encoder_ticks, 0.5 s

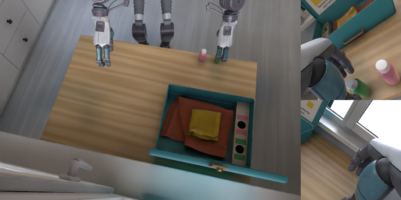R joints 147 54 -121 134 45 -73 98, 657 -180 1008, 18 -2 -98, 98 -12 18, 65, tips 21 16 153, 30 101 155, 6 101 155. L joints 74 84 -64 137 38 -61 59, 546 347 848, 1 9 -100, -100 9 0, 51, tips 22 -22 153, 30 -94 155, 6 -94 154. Torso joints 408. Camera 1217 38 1873, -37 -4 -93, 0 100 -4
3716,2665,668,3576,2565,1216,3158,65,21,16,153,30,101,155,6,101,155,2886,3008,1315,3606,2475,1359,2714,51,22,-22,153,30,-94,155,6,-94,154,408

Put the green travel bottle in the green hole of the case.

3716,2664,668,3576,2565,1216,3158,65,21,15,153,30,101,155,6,101,155,2883,3007,1313,3604,2469,1362,2716,47,21,-26,153,30,-91,154,6,-93,154,408
